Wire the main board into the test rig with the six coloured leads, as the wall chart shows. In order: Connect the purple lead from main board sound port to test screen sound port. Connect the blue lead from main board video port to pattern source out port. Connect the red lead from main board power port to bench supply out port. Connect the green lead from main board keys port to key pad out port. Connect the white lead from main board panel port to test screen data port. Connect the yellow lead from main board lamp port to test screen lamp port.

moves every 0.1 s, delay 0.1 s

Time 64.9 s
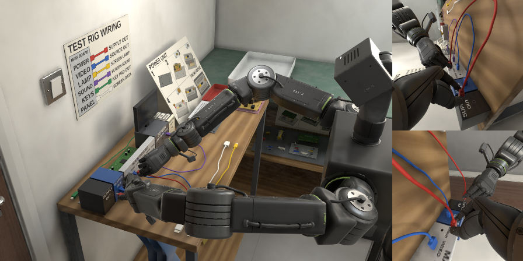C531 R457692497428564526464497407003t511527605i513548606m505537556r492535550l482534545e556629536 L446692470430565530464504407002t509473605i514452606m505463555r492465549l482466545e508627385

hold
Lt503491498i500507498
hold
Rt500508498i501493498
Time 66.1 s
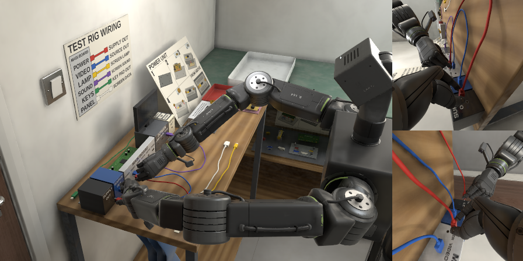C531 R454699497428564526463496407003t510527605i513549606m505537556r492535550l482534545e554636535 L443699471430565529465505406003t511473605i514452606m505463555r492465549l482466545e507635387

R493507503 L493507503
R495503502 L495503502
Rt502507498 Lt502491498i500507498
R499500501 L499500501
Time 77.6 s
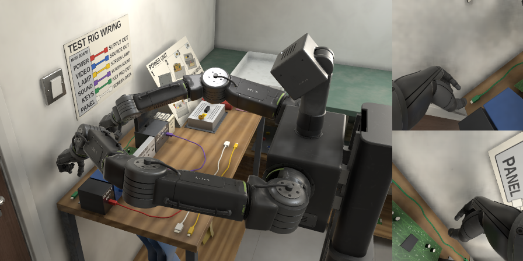C531 R427683538506594534407493536012t513522604i513556605m505537562r492533555l482533550e519631535 L406684488497600507593505464011t512478604i513444605m506464562r492466556l482468550e474634415

hold
hold
hold
hold
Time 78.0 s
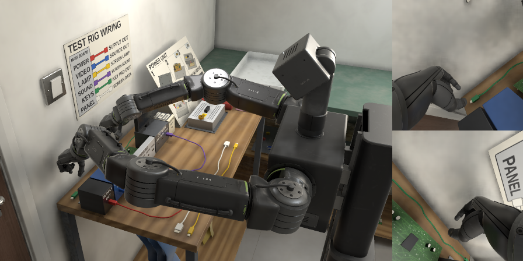C531 R427684539506594534407493536012t513522604i513556605m505537562r492533555l482533550e519631535 L406685488497600507593505463011t512478604i513444605m506464562r492466556l482468550e474634415

hold
hold
hold
L497501502
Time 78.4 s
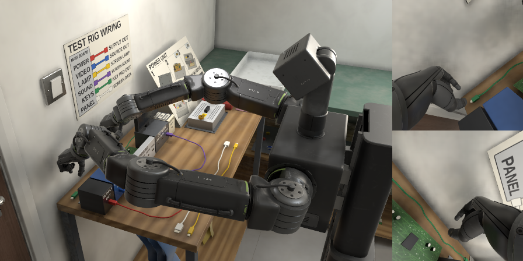C531 R427683539506594534407493536012t513522604i513556605m505537562r492533555l482533550e519631535 L406684488497600507593505464011t512478604i513444605m506464562r492466556l482468550e474634416

L493504504499499501500
L491511505
L492518505498498501500
L495524503
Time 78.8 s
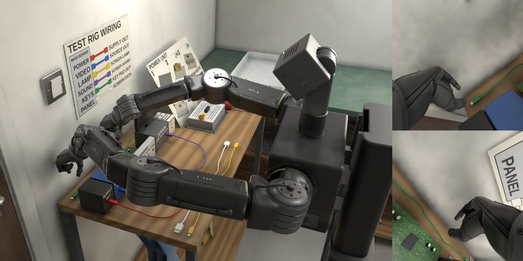C531 R427683538506594534407493536012t513522604i513556605m505537562r492533555l482533550e519631535 L404685489497600506593505464011t512478604i513444605m506464562r492466556l482468550e475635418

L498526501
L500527499
L501527500
L501527500
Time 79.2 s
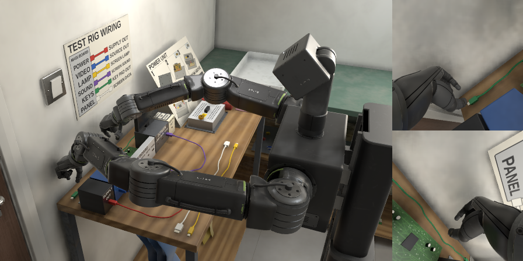C531 R427683539506594534407493536012t513522604i513556605m505537562r492533555l482533550e519631535 L402693490497600505594505465011t512478604i513444605m506464562r492466556l482468550e475640422

L501525500
L501524500
L501521499
L501518499
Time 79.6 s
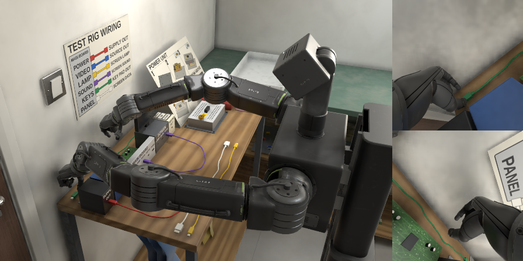C531 R427683539506594534407493536012t513522604i513556605m505537562r492533555l482533550e519631535 L402703490497600505594505465011t512478604i513444605m506464562r492466556l482468550e475646424

L501514500
L501511500
L502508500
L502505499
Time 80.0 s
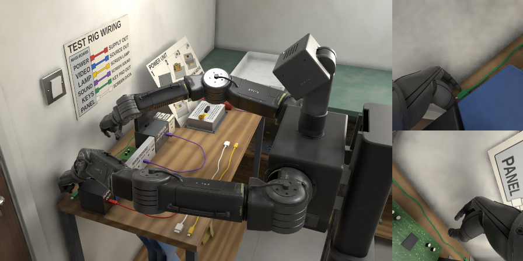C531 R427683539506594534407493536012t513522604i513556605m505537562r492533555l482533550e519631535 L402707490497600505594505465011t512478604i513444605m506464562r492466556l482468550e476649425

L502503499
hold
hold
hold
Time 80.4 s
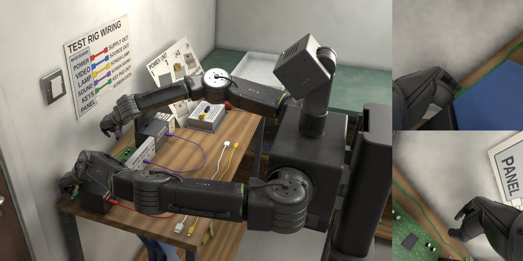C531 R427683539506594534407493536012t513522604i513556605m505537562r492533555l482533550e519631535 L402708490496600505594505465011t513477604i513444605m506464562r492466556l482468550e476649425

Rt500499500i500501500 L501501499500500499500t500496500i500505500
L502501499499500498500
Li500505500
Lt500496500i501505500
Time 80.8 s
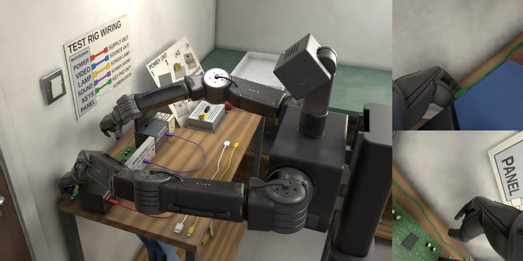C531 R427683539506594534407493536013t512521605i513557605m505537562r492533555l482533550e519631535 L402708490498600504594503465007t513476604i513448605m506464562r492466556l482468550e476650426

Lt500496500i501505500
Lt500496500i501505500
L501501500t500495500i500504500
Lt500495499i500504499
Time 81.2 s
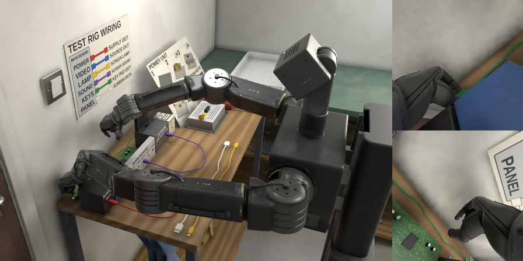C531 R427683539506594534407493536013t512521605i513557605m505537562r492533555l482533550e519631535 L402708490498600504594503465004t513475605i514452606m506464562r492466556l482468550e476650426

L501498500t500490497i501508497m500500498r499500498l500499499
L502495499t501485495i502512495m500500497l500500498
R501500501 L502488499t501486495i502512495r500500497
L502480499t502486496i503514495m500500497l501500498e500488497
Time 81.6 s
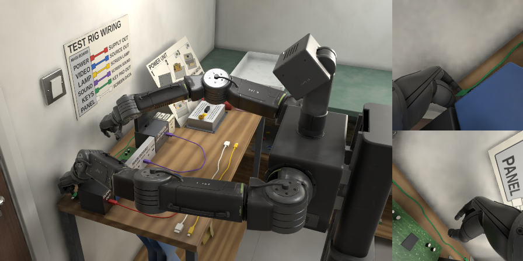C531 R427684539506594534407493536013t512521605i513557605m505537562r492533555l482533550e519631535 L402707490499600504594503465002t512473604i513452606m506464560r491466554l482467549e476649426

R502500503 L503473499m500500497r500500498l501500498e499485497
R502500503 L503468499r500500498e499482497
R502501504 L502465498m500500497r500500498l500500498e500483496
R501503505 L502461496e499479496
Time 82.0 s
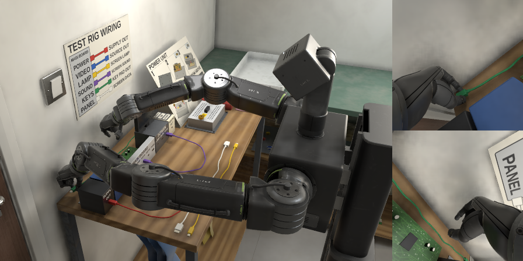C531 R427684540506594534407493536013t512521605i513557605m505537562r492533555l482533550e519632535 L402699490498600504594503465002t512473605i516453606m506464557r492466551l483467546e475643424

R502505507 L501453490i500514494m500500497r500500498l500500498
R502507509 L500447481
R503510511 L498446469
R503512511 L496451459t503486495m500499499r500499498l500499499
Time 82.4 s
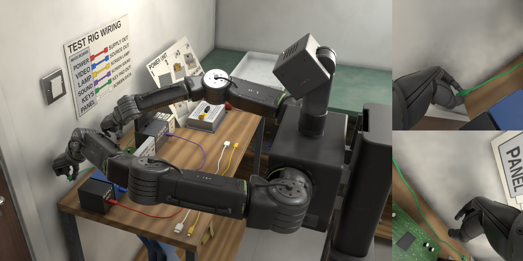C531 R427686542506594534407493536013t512521605i513557605m505537562r492533555l482533550e519632536 L402686487498600504594503465002t512473605i515453606m506464554r492466550l482467545e475637421

R503513510 L495460455
R502512508 L494469454
R502512508 L493476455
R502511507 L493481456
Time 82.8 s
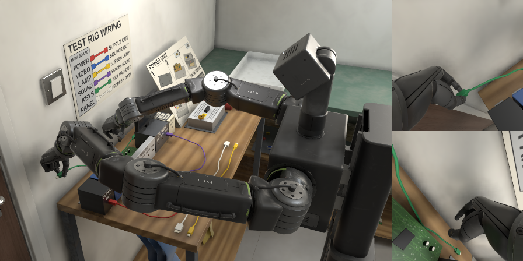C531 R427690545506594534407493536013t512521605i513557605m505537562r492533555l482533550e520635538 L399673472498600504594503465002t513473604i515453606m506463553r492466548l482466544e474630406

R502511506 L492484458t504486496m500499499r499499499l500499499e502496475
R502511504 L492487460e502495479
R502510503 L493490464
R502508503 L494492469
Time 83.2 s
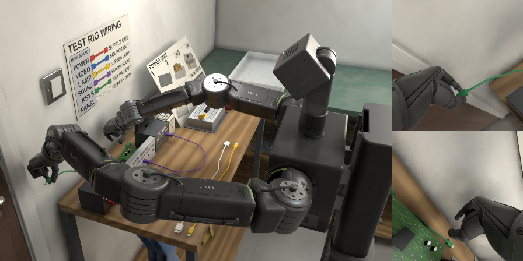C531 R427694547506594534407493536013t512521605i513557605m505537562r492533555l482533550e520638538 L396669459498600504594503465003t514473605i515453606m506462552r491465547l482465543e475628397

R502506502 L496494476
R502504502 L497495482
L499497488
R501501501 L500498492
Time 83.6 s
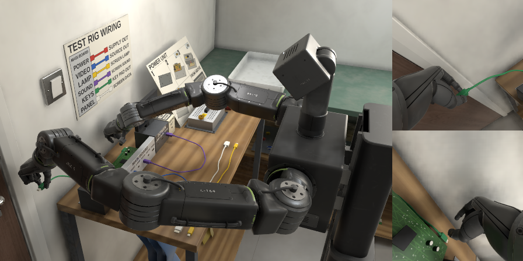C531 R427695547506594534407493536013t512521605i513557605m505537562r492533555l482533550e520638538 L395667453498600504594503465003t514473605i515453606m506462552r491465547l482465543e476628394

hold
hold
L501499500
hold
hold
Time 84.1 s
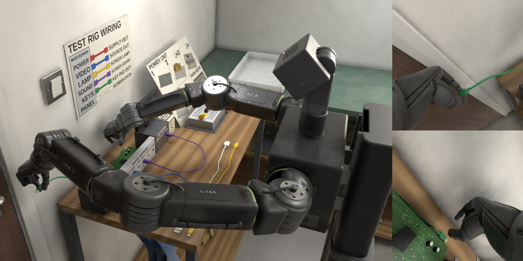C531 R427696547506594534407493536013t512521605i513557605m505537562r492533555l482533550e520639538 L395667451498600504594503465003t514473605i515453606m506462552r491465547l482465543e476628393

hold
R503499500t500499500i499501500
R506499500499500498500t500493500i499507500
R509499501498500495500t500488500i499512500 Lt501486496i501513495r500499500
R513500501497500491500t500485500i500515500
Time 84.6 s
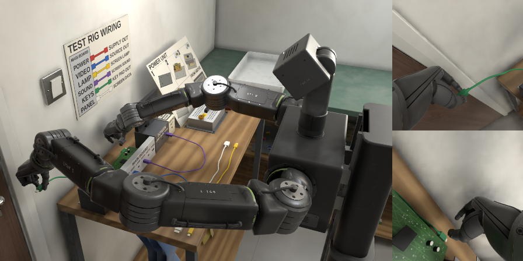C531 R427696547506594534407493536015t512520605i513559605m505537562r492533555l482533550e520639538 L394667451498600504594503465003t515473605i515453606m506462552r491465547l482465543e476628393

R516500502496500489500
R519500502496500487500
R520501502495500486500
R519502501495500485500
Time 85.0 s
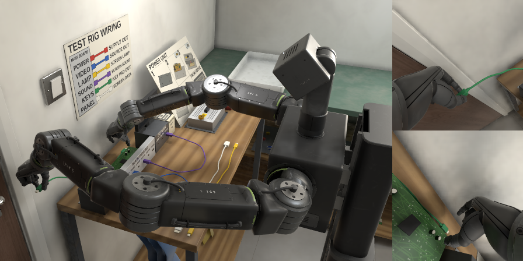C531 R432696548518594530407506536037t512505605i512573605m505537562r492533555l482533550e520638539 L394667451498600504594503465003t514473605i514453606m506462552r491464547l482465543e476628393

R518504501495500486500
R515507500496500487500
R513509500497500489500
R510510500497500492500 Lt500486495
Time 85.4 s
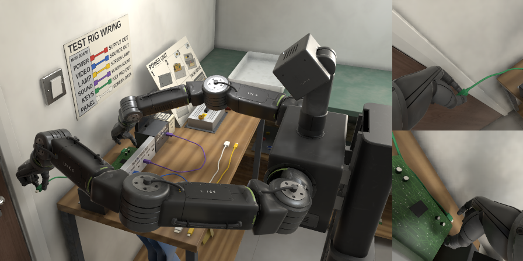C531 R438698548531591526409521535038t512505605i513574605m505537562r492533555l482533550e520640538 L394667451498600504594503465003t514473605i514453606m506462552r491464547l482465543e476628393

R507509500498500494500
R505507500499500496500
hold
R503501500
